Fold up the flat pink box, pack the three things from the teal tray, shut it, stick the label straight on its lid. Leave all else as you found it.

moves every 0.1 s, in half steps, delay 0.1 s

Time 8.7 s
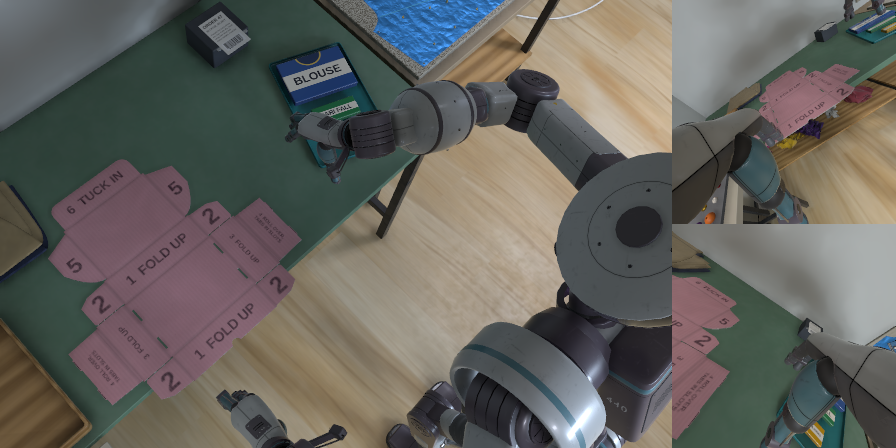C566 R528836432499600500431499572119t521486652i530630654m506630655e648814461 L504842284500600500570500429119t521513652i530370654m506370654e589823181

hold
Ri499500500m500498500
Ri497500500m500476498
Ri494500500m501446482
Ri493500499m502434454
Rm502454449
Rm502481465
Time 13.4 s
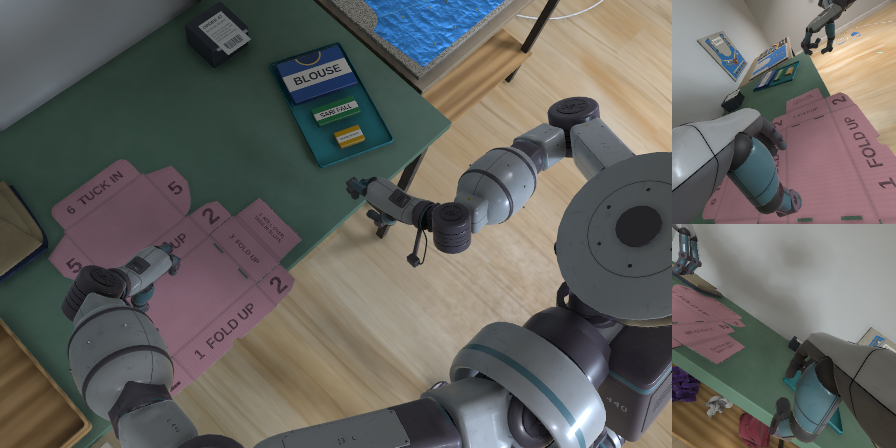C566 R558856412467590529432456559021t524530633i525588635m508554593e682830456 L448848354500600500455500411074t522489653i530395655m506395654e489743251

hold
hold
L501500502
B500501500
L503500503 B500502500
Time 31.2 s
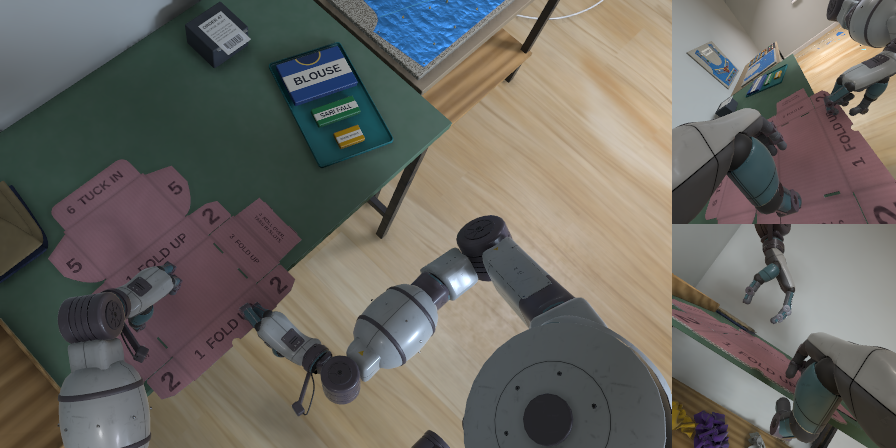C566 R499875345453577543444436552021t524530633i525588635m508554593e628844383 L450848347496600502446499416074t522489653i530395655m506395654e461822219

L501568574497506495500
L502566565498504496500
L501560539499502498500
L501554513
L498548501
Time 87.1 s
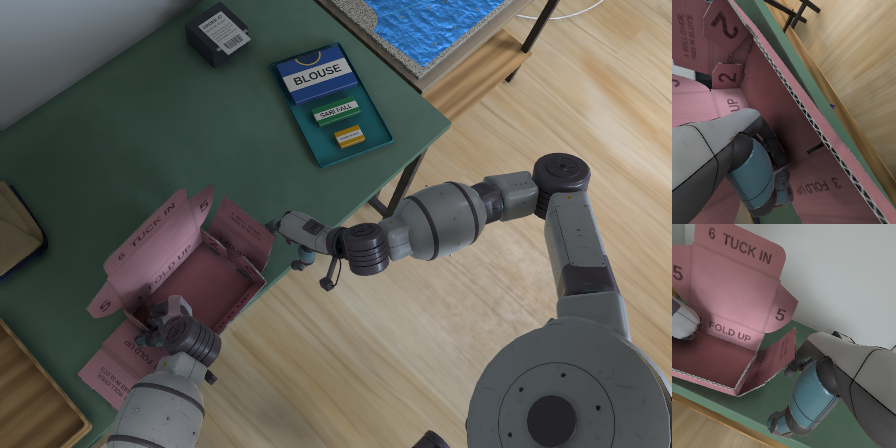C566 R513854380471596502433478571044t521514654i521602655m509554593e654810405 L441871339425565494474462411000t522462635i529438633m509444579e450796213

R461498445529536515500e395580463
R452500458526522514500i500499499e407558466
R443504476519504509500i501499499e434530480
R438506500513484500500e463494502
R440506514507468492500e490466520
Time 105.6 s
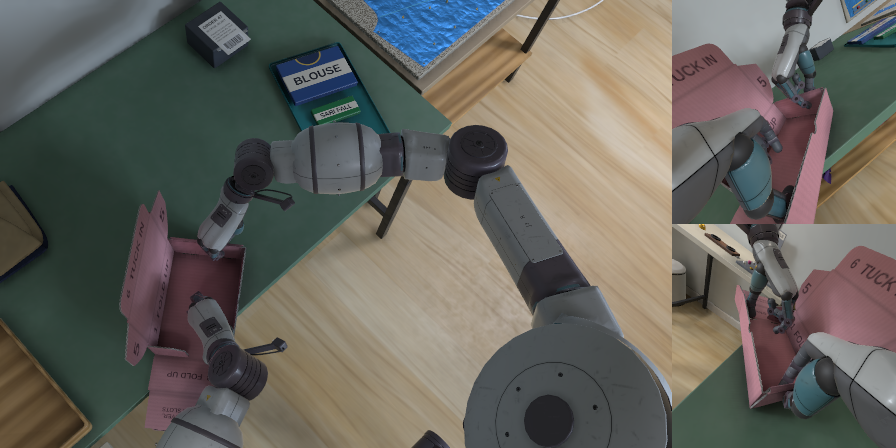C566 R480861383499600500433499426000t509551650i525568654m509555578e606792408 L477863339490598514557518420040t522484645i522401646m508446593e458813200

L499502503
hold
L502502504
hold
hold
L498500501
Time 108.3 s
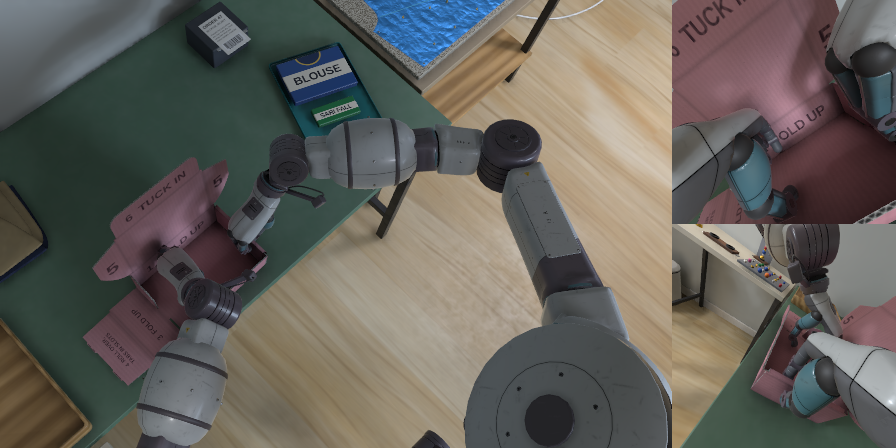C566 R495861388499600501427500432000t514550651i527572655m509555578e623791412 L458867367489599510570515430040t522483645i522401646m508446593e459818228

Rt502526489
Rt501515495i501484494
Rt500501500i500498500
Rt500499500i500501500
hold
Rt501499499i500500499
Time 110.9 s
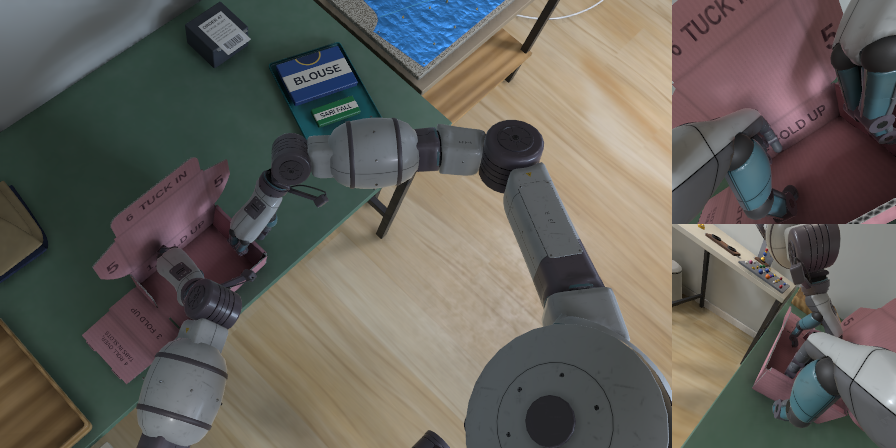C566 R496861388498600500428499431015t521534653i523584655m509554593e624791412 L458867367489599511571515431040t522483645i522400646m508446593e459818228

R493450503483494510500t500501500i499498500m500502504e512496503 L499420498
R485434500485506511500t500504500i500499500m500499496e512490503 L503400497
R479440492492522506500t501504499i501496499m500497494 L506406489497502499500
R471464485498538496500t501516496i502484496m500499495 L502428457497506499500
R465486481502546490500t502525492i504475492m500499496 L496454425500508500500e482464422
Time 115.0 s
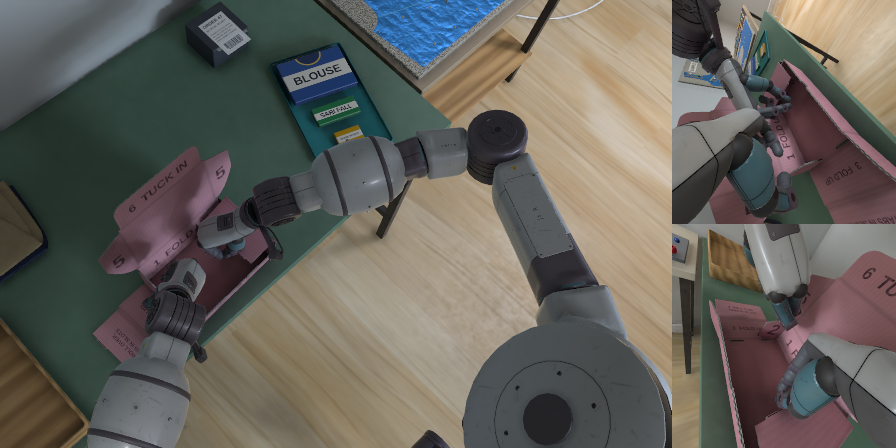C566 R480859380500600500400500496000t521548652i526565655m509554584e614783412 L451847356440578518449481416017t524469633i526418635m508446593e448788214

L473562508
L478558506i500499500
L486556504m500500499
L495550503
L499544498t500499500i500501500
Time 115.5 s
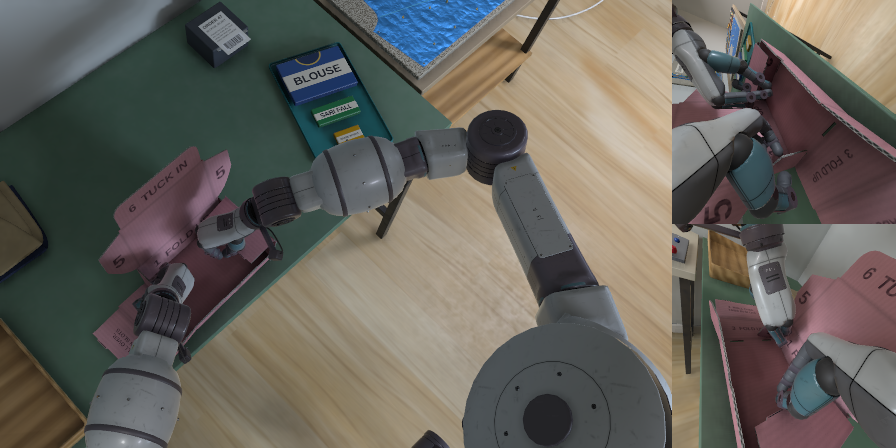C566 R480859380500600500400500496000t521548652i526565655m509554585e614783412 L444862359440578520447480418016t524468633i526417635m508446593e449794217

L499526498t500496500i501505500
hold
L500500500t500496500i501505500
Li500505500
Li500505500
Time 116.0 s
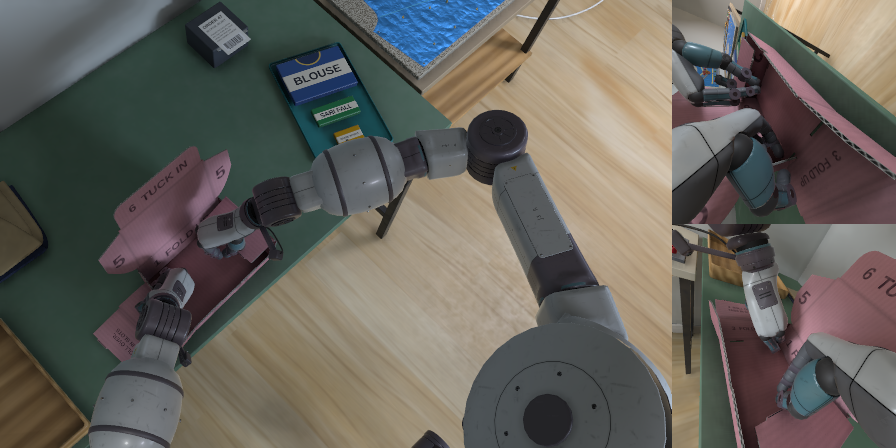C566 R480859380500600500400500496000t521548652i526565655m509554585e614783412 L444869358440577520447480418010t524464633i527422635m509446593e450797217

Lt499498500i500505500
Lt500497500i501505500
Lt500496500i501505500
Lt500496500i500505500
Lt500496500i500505500
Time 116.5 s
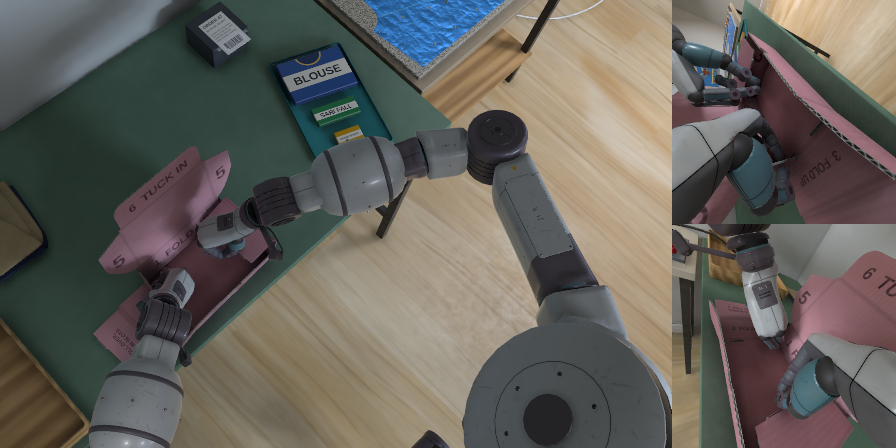C566 R480859380500600500400500496000t521548652i526565655m509554585e614783412 L444869358440577520447480418002t524460633i527430635m509446593e450797217

Lt500496500
Lt500499499i500501499
Lt501496498i501504497m500500498
Lt501492496i502508495m500501496
Li502509495
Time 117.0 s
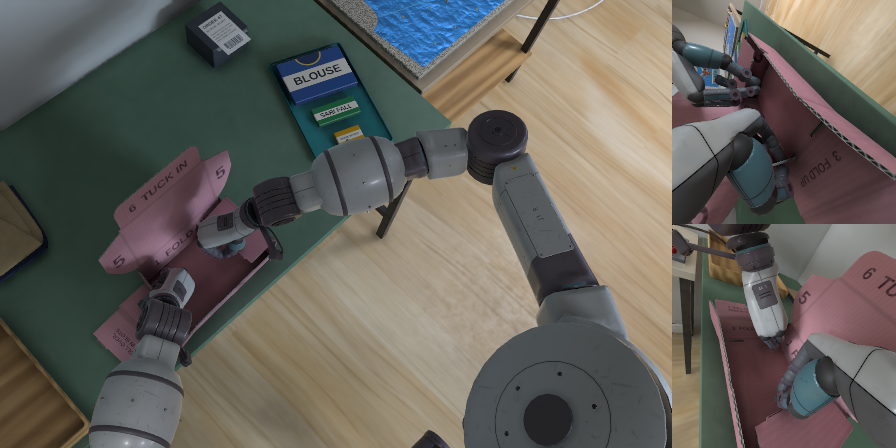C566 R480859380500600500400500496000t521548652i526565655m509554585e614783412 L444869358440577520447480418000t524457633i527432635m509446592e450797217

Lt501491496i502510495m500500496
Rt500501500 Lm500500496
Lm500500496
Lm500500496
hold
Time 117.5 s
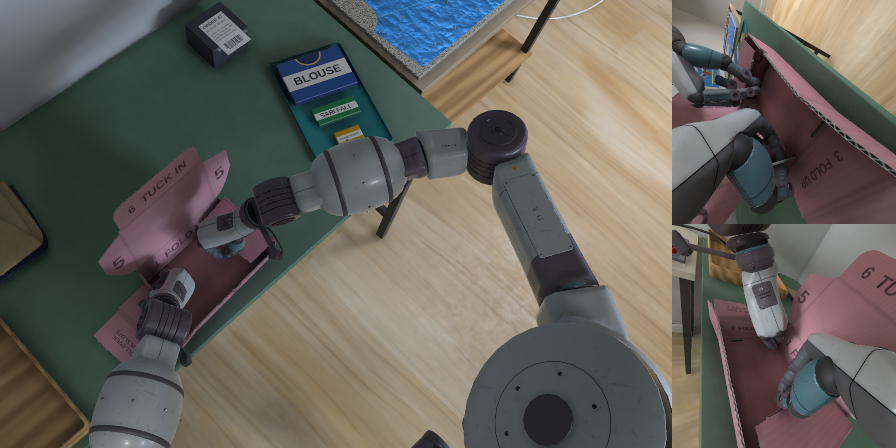C566 R480859380500600500400500496000t521548652i525565655m509554585e614783412 L444868358440577520447480418000t525456633i529434635m508445586e450797217

L500502500498498501500m500500496e498494505
Ri501498500 L504508500496492506500
R497502499 L510516502493486514500m500500496
R496502495 L512524501491482518500
R496496495 L509530500491482518500m500499497
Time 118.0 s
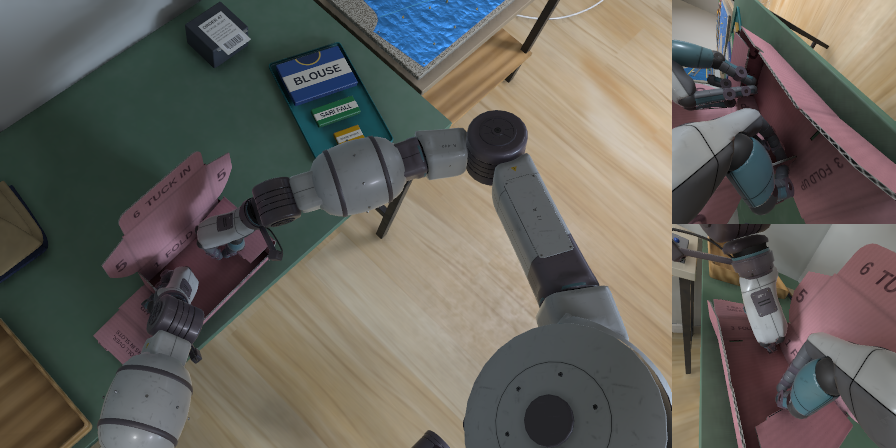C566 R479860380500600500400500496000t521548652i526565655m509554585e614783412 L446870359434574513454474415000t525456633i529434635m509445581e451798220

R497468497t500495501i499505501m500500502 L504530500490484516500
R498438496t500485501i498518501m500500505 L502532499489484514500
R501426497t500478500i497522500m500500507e506458508 L501532497490490511500
R503430501498496501500t500482500i496522500e513460509
R514442516493484510500t500490500i498512499m500500503e543478511
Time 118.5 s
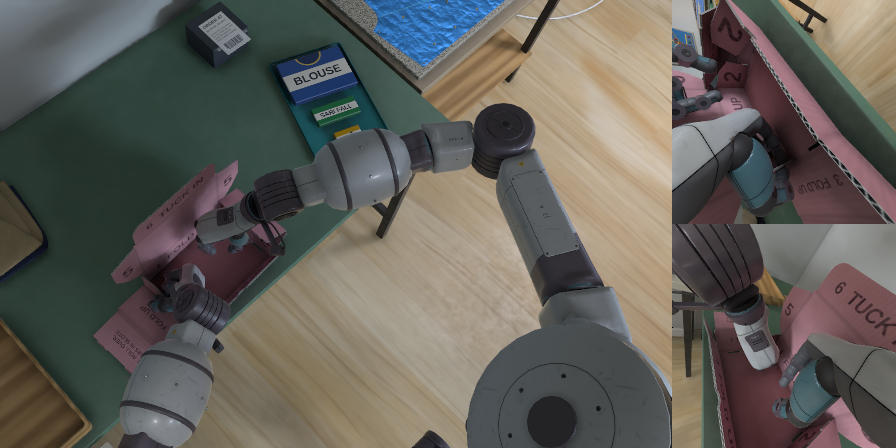C566 R480846379499600500400499496017t521531653i524583656m509554591e615778413 L447871359425566502467465412000t523460634i529436633m509444579e452803228

R529458530487470519500t500497500i499505499
R538474540486464526500
R537490542486464526500
R535496541486464526500
R533498542486464526500
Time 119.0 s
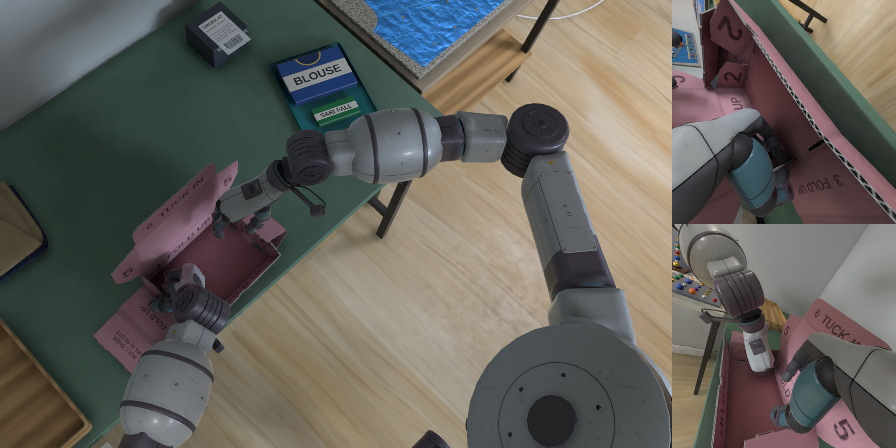C566 R489837386481598488407478469027t521525653i522591655m509554593e632780415 L447871359426567502467466412000t523460634i529437633m509444579e452803228

R535500543484464527500t500501500i499499499
R539500546482460528500
R542498547483456530500i500499500
R540498548482456533500e493558481
R533500542484462527500
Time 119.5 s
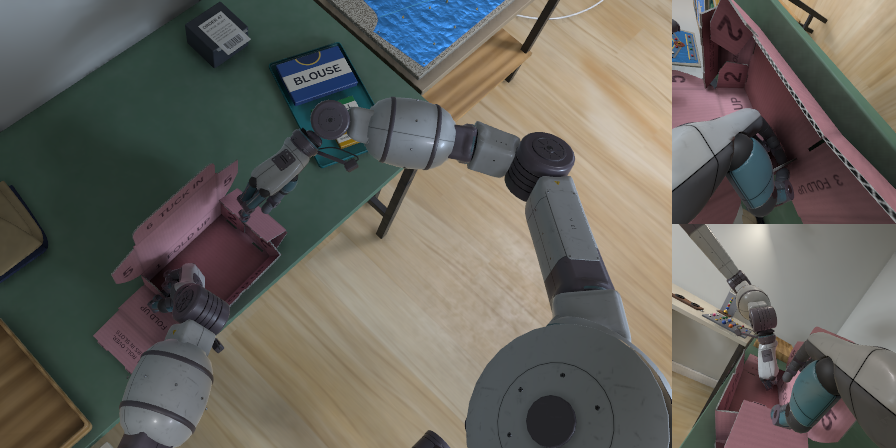C566 R499834396465587465434451444026t521526653i522590655m509554593e642799411 L447871359426567502467466412000t523460634i529437633m509444579e452803228

R517502527491478515500
hold
hold
hold
hold
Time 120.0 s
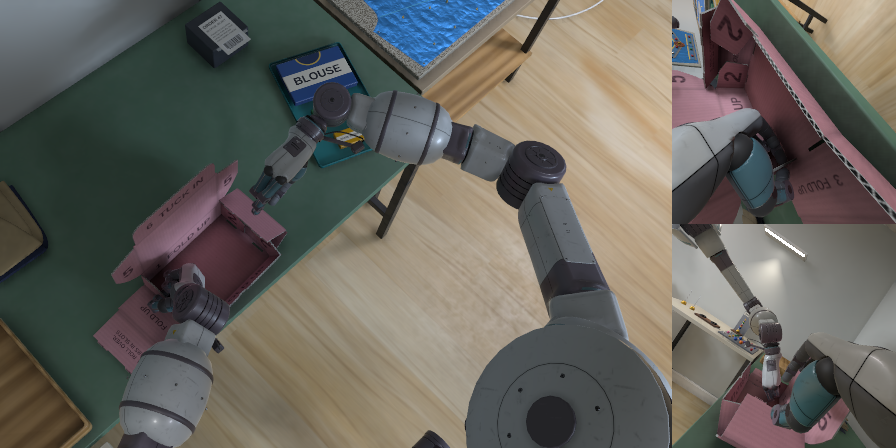C566 R503834400462581456448441438025t521526653i522590655m509554593e639804409 L447871359426567502467466412000t523460634i529437633m509444579e452803228

hold
R495506503
R493508503
R494506505
hold
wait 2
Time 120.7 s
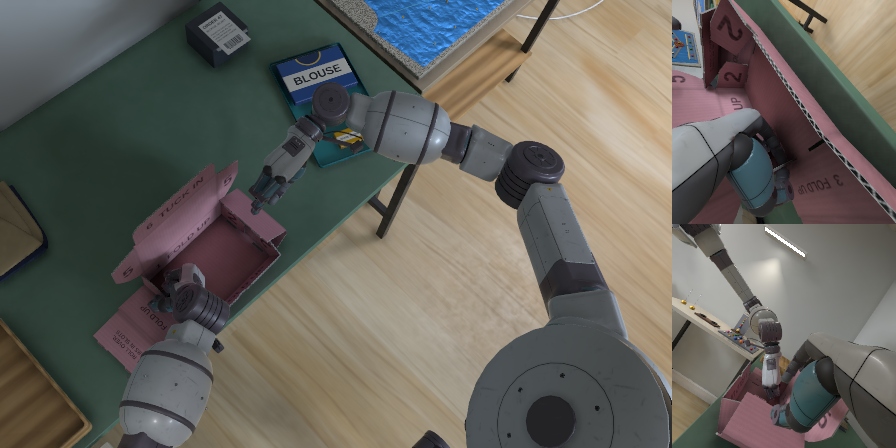C566 R503834400462581456447442438025t521526653i522590655m509554593e639804409 L447871359426567502467466412000t523460634i529437633m509444579e452803228

R514518525490500507500 L496530495488492508500
R528532542483500515500 L497530497482484513500
R523530536487500510500 L497530497479482516500
L497530497479482516500
hold
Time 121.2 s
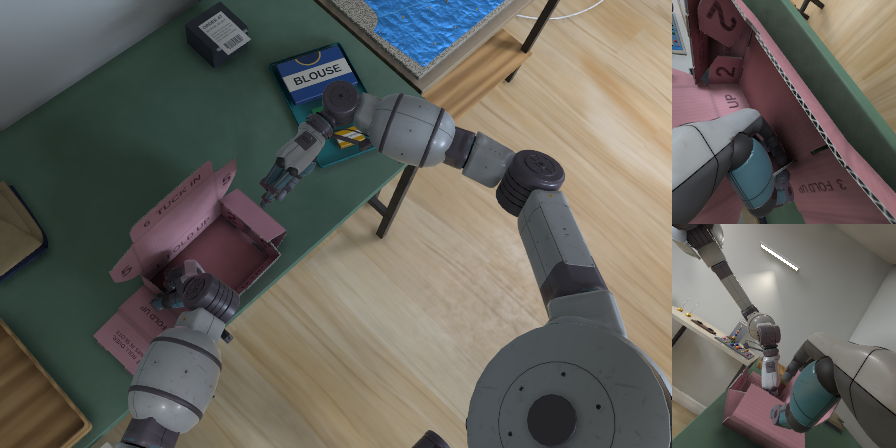C566 R507838406456574449452433443025t521526653i522590655m509554593e641810406 L447871359422562490477457413000t523462636i529439631m509444579e453804234

hold
R496504502
L493530490
R497510503
R496540502
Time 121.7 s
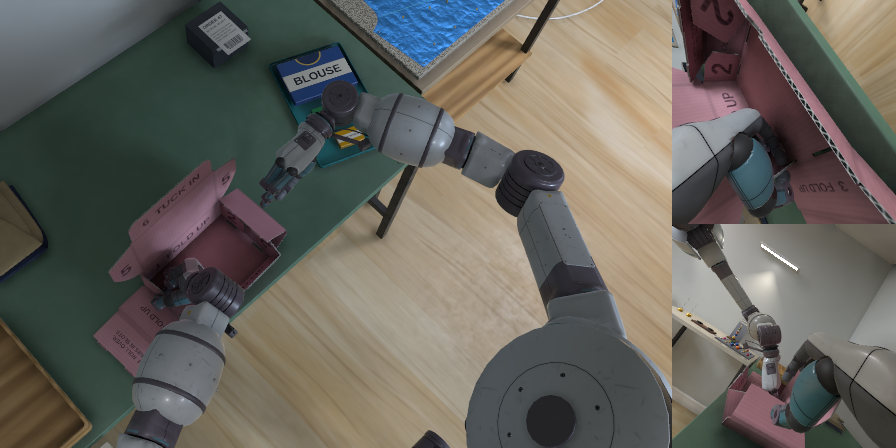C566 R507838406456575450452433443025t521526653i522590655m509554593e640810406 L447871359422561487480455413000t522462636i529439631m509444579e454804237

R496574500
R492588497
R488582492
R476548476e482520491
R465514461e486506498
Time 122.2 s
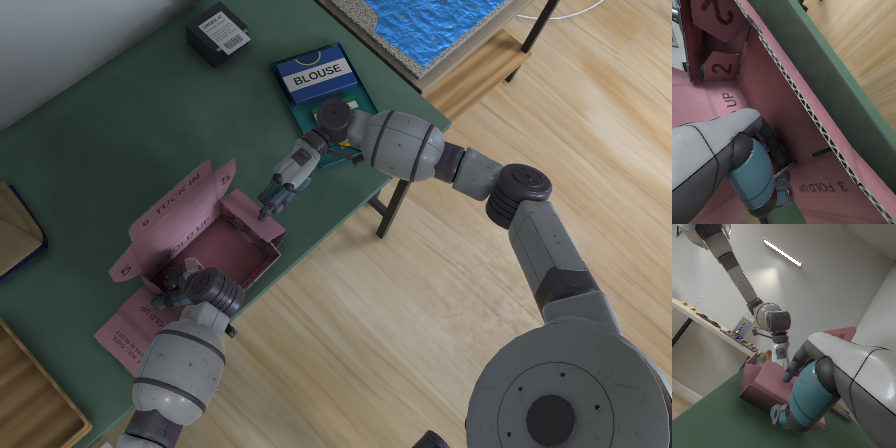C566 R506856404457574449452433443026t521526653i522590655m509554593e637818402 L447871359422561487480455413000t522462636i529439631m509444579e454804237

R461498459e484502499
R462496460e484502499
R465494468505500496500
R471496471511500490500
R477502480520500482500
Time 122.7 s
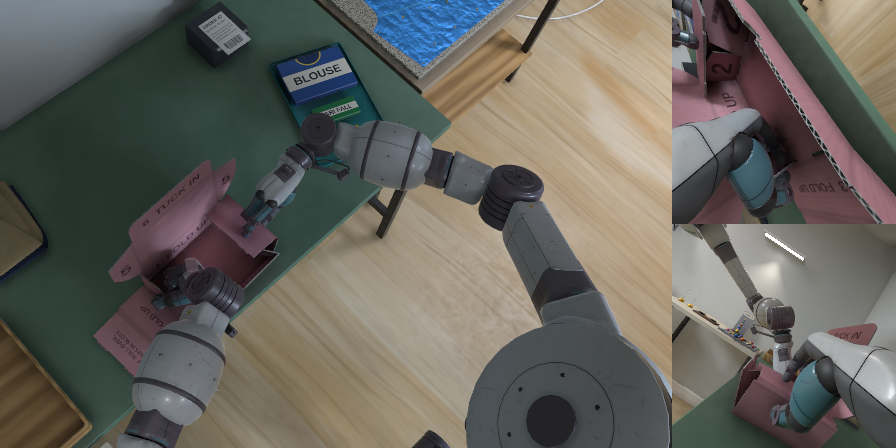C566 R497855394458577451451436442026t521525653i522590655m509554593e633819402 L447871359422561487480455413000t522462636i529439631m509444579e454804237

R483506488529500473500
R487510491533500471500e484438527 L493530490492498506500
R490514492535500471500e479436525
R490518492534500469500i500496499e470440521
R487524491534500469500i500494499e461444516
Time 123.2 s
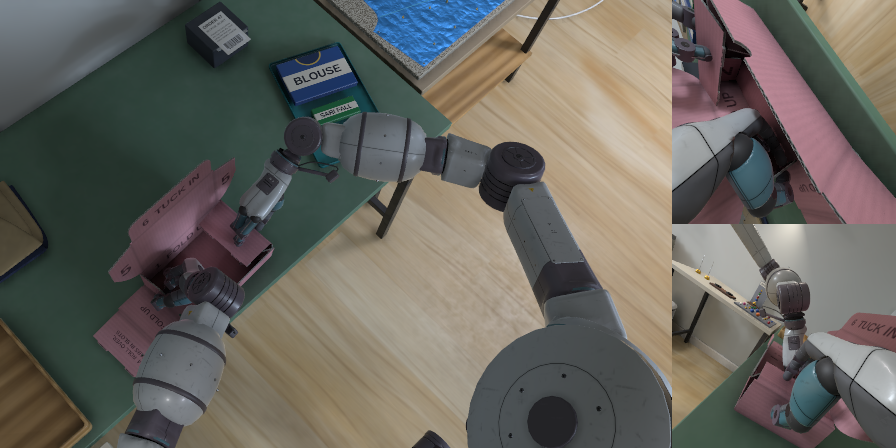C566 R495855391478594475439467428028t521526653i522594655m509554593e629805408 L447871359422560487480455413000t522462636i529439631m509444579e454804238

R487534491536500468500e453448513
R488544492536500468500i500498500e451454507
R496550500t500504500i500497501
R502556508t500499501
R506558513504500494500t500499500
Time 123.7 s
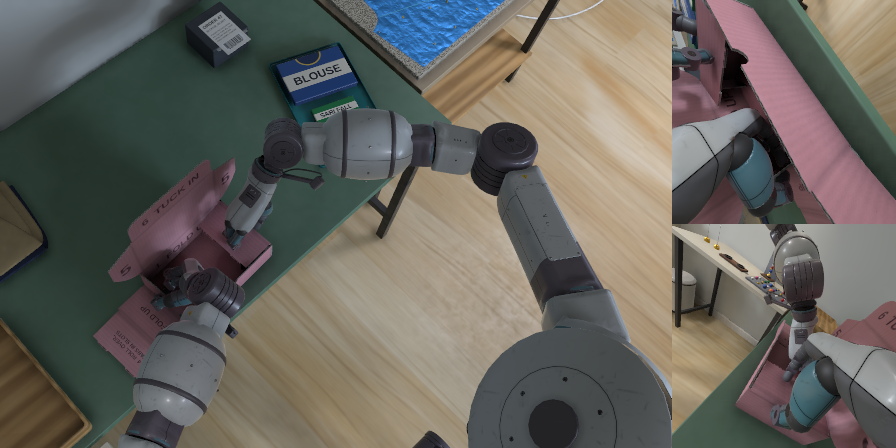C566 R493852389495600496435493424026t521526653i522591653m509554593e620792411 L447871359421560486481455413000t522462636i529438631m509444579e454804238

R506558513502500495500
R506558513502500495500i500498501
R505558511504500494500
R505556511504502494500i500497501
R503556512504502494500
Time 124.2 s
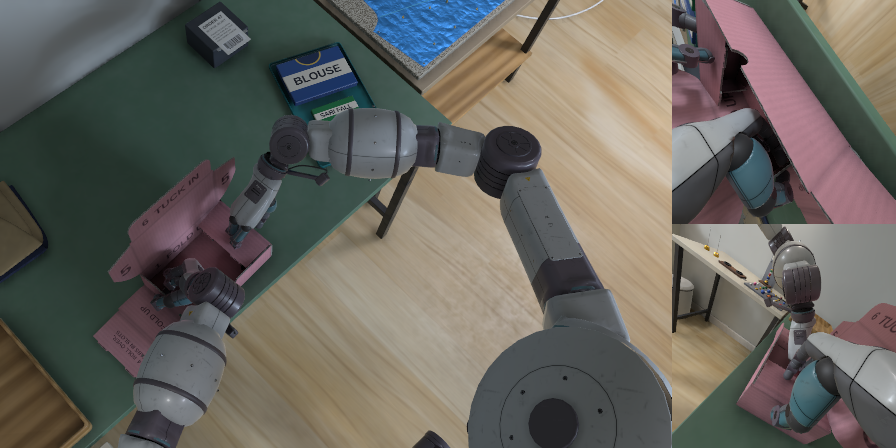C566 R494853391490599490436486424029t521525653i521595654m509554593e623795411 L447871359421560486481455413000t522462636i529439631m509444579e454805238

R503556512506500493500t501510499i501490500m500500499
R503554512506500493500t502522496i503478497m500500496
R503554512505502491500t503529492i505467493
R504554514505502491500t502522493i505466493m500500496
R504554514504500494500m500500496
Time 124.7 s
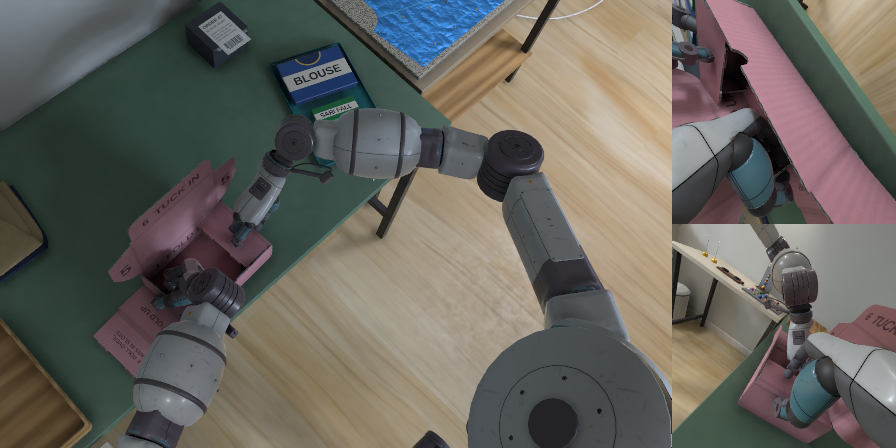C566 R495854392487598485437480425018t522538651i521598654m509554589e625797410 L447871359421560486481455413000t522462636i529438631m509444579e454805238

R504552514506500493500m500500496
Rm500500496
Rm500500496
Rm500500496
hold
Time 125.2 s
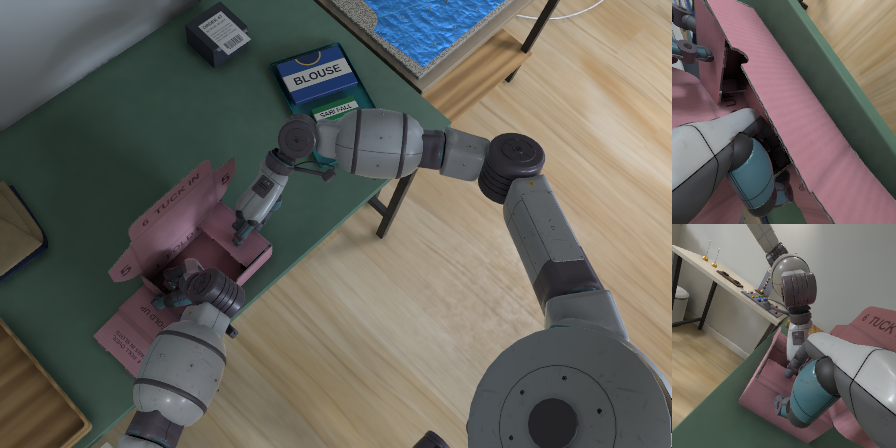C566 R496854392484597483438477425016t522541650i521600655m509554583e626799410 L447871359421560486481455413000t522462636i529438631m509444579e454805238

R502548508508502490500t502514496i505465493m500501497
R499540507502502495500t501511497i504468494
R499530507496502502500t501509498i504470495m500501498
R495520504492500506500t501507499i504473496
R494510501488500508500t501506499i503476497
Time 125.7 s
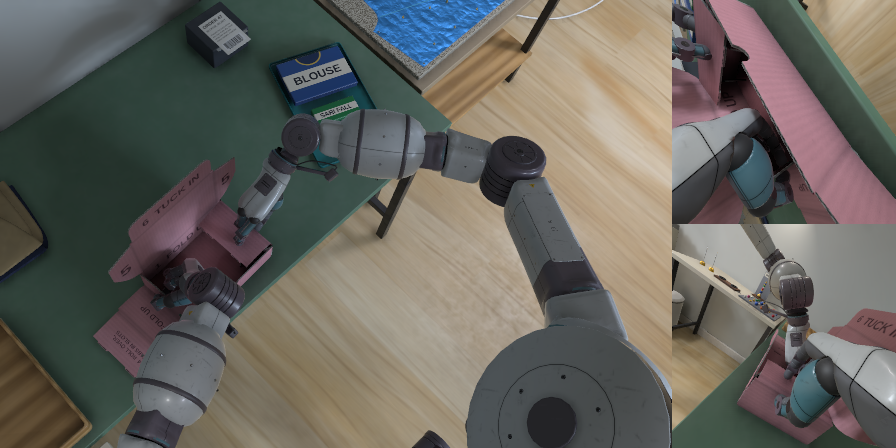C566 R496854393480595478438470427014t522541650i521595654m509555579e628801409 L447871359421560486481455413000t522462636i529439631m509444579e454805238

R493504499486500509500t500503500i502485498e504516494
R490498498487500510500t499500500i500496499
R489498496492500506500t499497501i499505501m500500501
Rm500500502
Rt498494501m500499509
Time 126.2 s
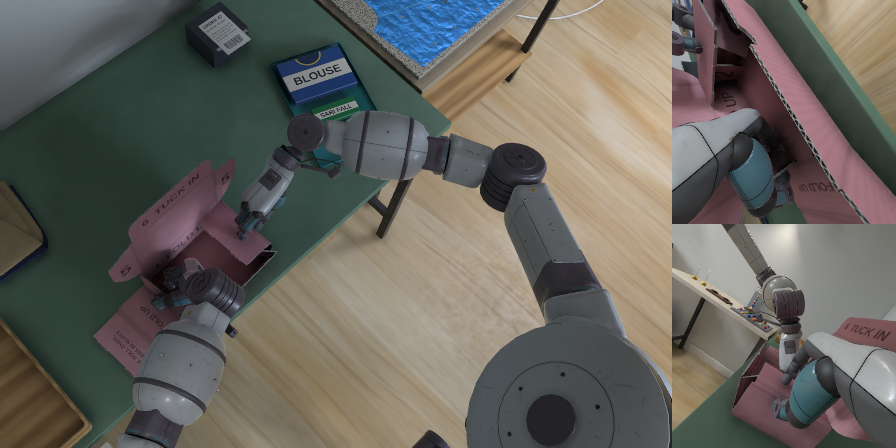C566 R495852392473591468441458431017t523533653i523585654m509556579e630806408 L447871359421560486481455413000t522462636i529439631m509444579e454804237

Rt498491500i499503500
Rt498492500i500503500m500500508
Rt499494500m500500503
Rt500499500m500500503
Rt500502500m500500503
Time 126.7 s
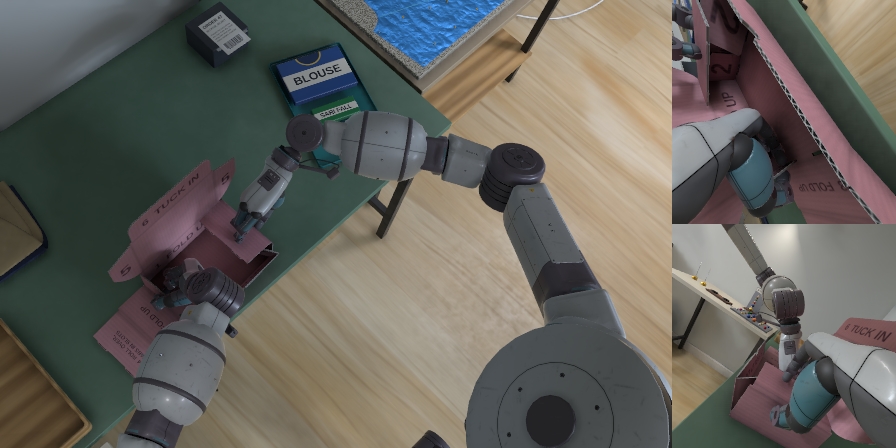C566 R494852392473591468441458431028t521523653i522590654m509555589e629806408 L447871359421560486481455413000t522462636i529439631m509444579e454804237

R498508501
R497508499m500500502
hold
hold
hold
R504504494495484503500t501496500i499504500
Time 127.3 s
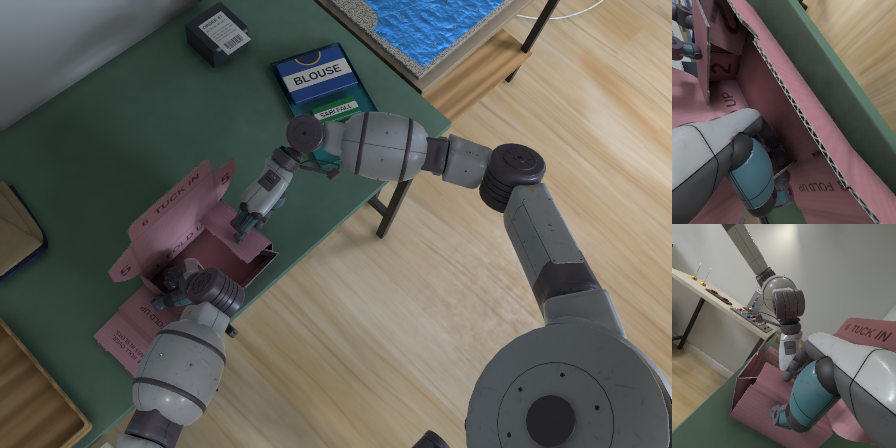C566 R495853391473591468441458431027t521525653i522591654m509554592e630806407 L447871359421560486481455413000t522462636i529439630m509444579e454804238

R510502489491468504500t501491500i499509500
R509502485489462505500t501487500i499511500
R507500486489462505500t501489500i500507500e447504491
R509500485491462504500t500493499
R510500489495460503500
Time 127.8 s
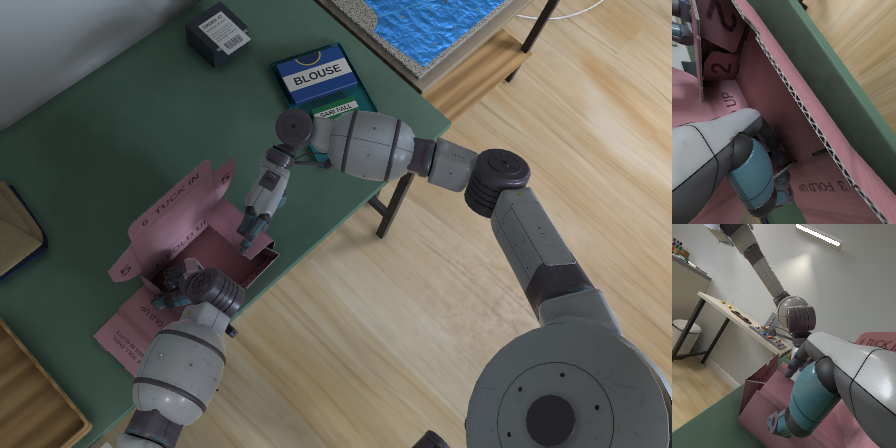C566 R498852388478587455462450422046t522512653i521601655m509554592e621809405 L447871359421560486481455413000t522462636i529439630m509444579e454804238

R513502490498454501500t500501500
R513504490502450499500t501503500
R513506490505450497500t501505501e423478487
R515508489507450497500t500506501e431474488
R514508487519458498500t499506501
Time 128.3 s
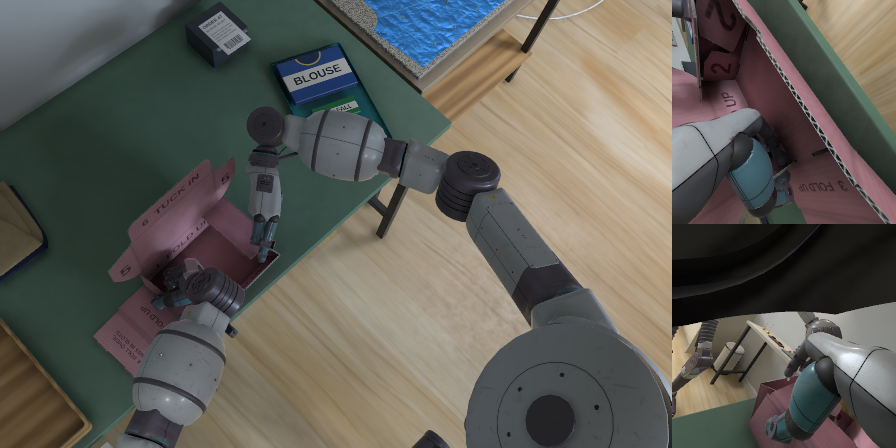C566 R503852384497586450498450414049t522508653i521602655m509554592e604807402 L447871359422560486481455413000t522462636i529439630m509444579e454804237

R510512484534468502500t499506500
R506514484546480505500t499506500
R501516484552494507500t499506500
R494514487543514507500
R488510492528530504500t499505499e541482518
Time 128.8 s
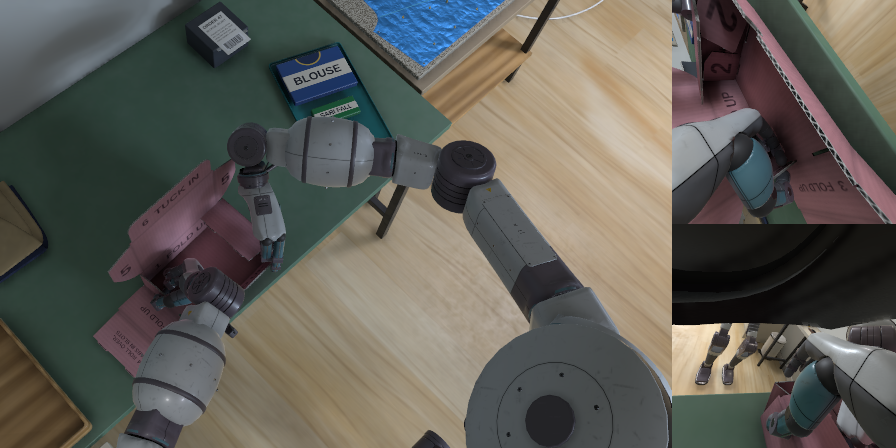C566 R507856381504598482520481404044t522513654i521602655m509554592e603800404 L447871359422560486481455413000t522462636i529440630m509444579e454804238

R484508499514540502500e539490513
R479504503504546500500t498504499e539502508
R478504501498550501500t498502500e539508508
R478504501498546501500t498501500
R486502502498528501500t498500500
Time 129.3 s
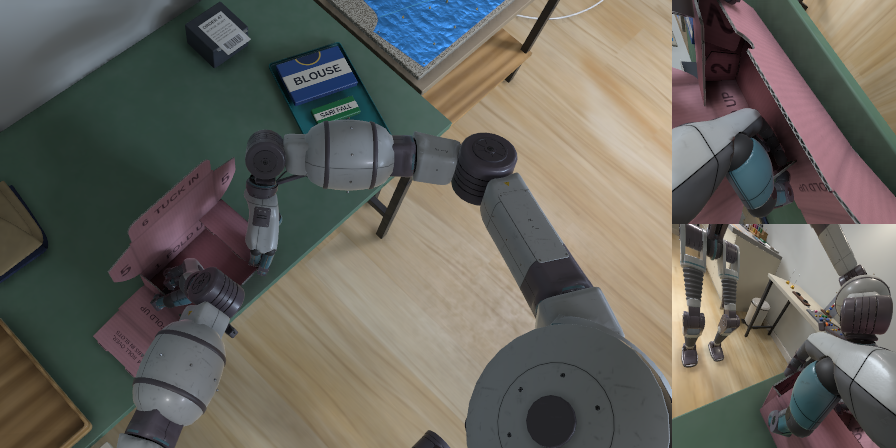C566 R503857381500600495483495402040t522517653i522602655m509554592e613798408 L447871359421560486481455413000t522462636i529440630m509444579e454804237

R492502502498510501500t498499500i499499500
Rt499499500
R495504503t499499500
hold
hold
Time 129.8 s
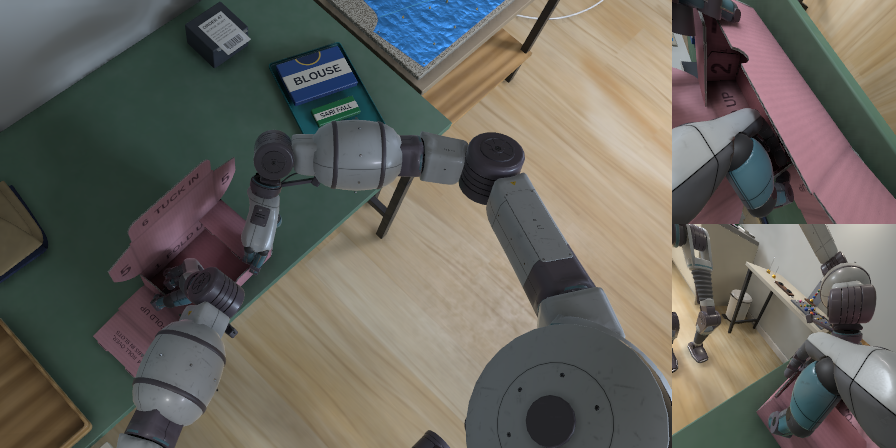C566 R502857381499600495470495405042t521515653i521601655m509554592e616798408 L447871359422560486481455413000t522462636i529439630m509444579e454804238

Rt499500500
R496502502496500502500i500501500
R499496507478496506500
R502490514458492513500t500501500i500498500
R499490522448496515500t501506500i500494500
